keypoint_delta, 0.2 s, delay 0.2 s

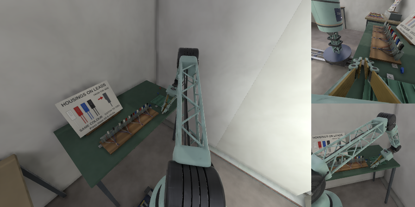R 80 793 845, -46 57 -68, -82 0 57, 10. Camera 820, 0 65 76, 100 0 0

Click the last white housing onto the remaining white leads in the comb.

R488472493495504507511505496
